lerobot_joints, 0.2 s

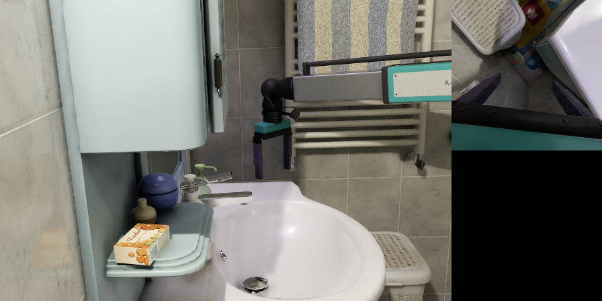R joints -7 85 260 0 -85 7, 821 92 864, 0 0 -100, 0 100 0, 128. Torso joints 684. Camera -202 1232 1336, 72 -65 -25, -68 -73 -4
{"j1.pos": -6.8, "j2.pos": 84.7, "j3.pos": 259.7, "j4.pos": 0.0, "j5.pos": -84.7, "j6.pos": 6.8, "grip.pos": 100, "t1.pos": 684.4}

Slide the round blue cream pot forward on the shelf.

{"j1.pos": -6.8, "j2.pos": 84.7, "j3.pos": 259.7, "j4.pos": 0.0, "j5.pos": -84.7, "j6.pos": 6.8, "grip.pos": 69, "t1.pos": 684.4}
